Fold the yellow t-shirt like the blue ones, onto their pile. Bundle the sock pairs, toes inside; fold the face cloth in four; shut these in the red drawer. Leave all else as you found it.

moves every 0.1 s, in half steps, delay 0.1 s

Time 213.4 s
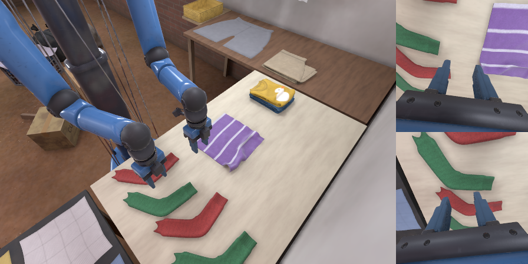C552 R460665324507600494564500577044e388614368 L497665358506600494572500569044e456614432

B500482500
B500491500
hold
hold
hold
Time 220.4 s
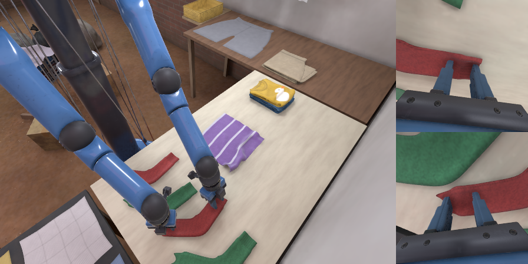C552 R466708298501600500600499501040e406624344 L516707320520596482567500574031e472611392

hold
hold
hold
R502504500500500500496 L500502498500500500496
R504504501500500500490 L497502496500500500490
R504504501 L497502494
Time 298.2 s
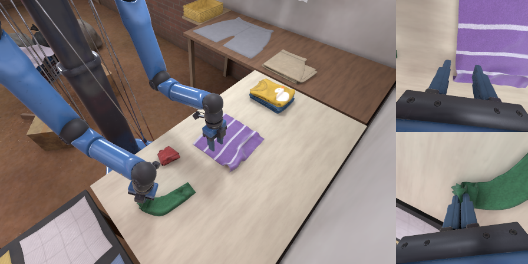C552 R442700323473596502595527483007e388640363 L517686376509599490573500568042e455643437

R526502498505490517500
R522508499505490519500
R520512497503490518500
R514516498502492516500
R508514499502494514500
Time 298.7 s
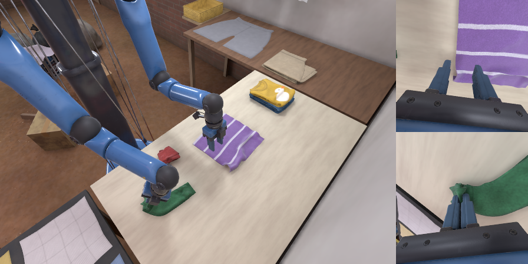C552 R448702322456590502589544492007e404632357 L517686376509599490573500568042e455643437

R504510499502494510500
R500506500501496504514
R498500502500498502500
R496498501500500500500
R498498500501500492500
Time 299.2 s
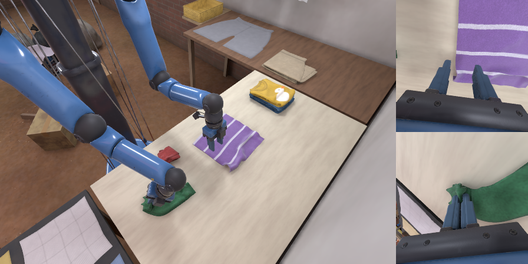C552 R449704322450586502586550496006e410627354 L517686376509599490573501568042e455643437

R496496501500500484500
R496496501499500480500
R500496500499500478500
R508496499499500478500
R516496498499500480500
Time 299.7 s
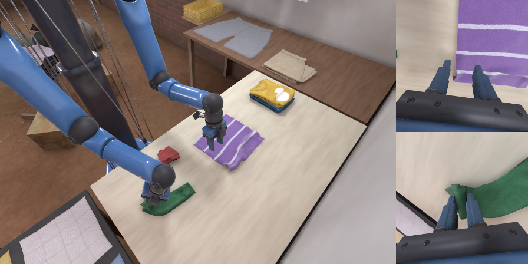C552 R449703322465594501594535496021e401634358 L517686376509599490573501568042e455643437

R522496499501500478500
R526494498501500478500
R524494498499500478500
R522488497499500478508
R516478498499500480500
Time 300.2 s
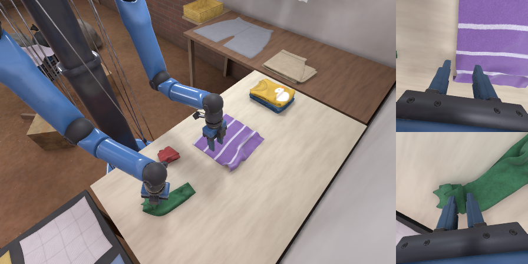C552 R456701321488599500599512496021e393638360 L517686376509599490573501568042e455643437

R508468501499500482522
R490464502500500486500
R474462504500500490534
R464470505
R458482504500500498510
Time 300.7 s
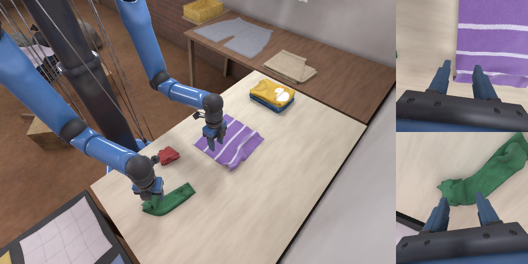C552 R453692322500600500600500496055e387641363 L517686376509599490573501568042e455643437

R464492504
R476498502
R488500502
hold
R500500500
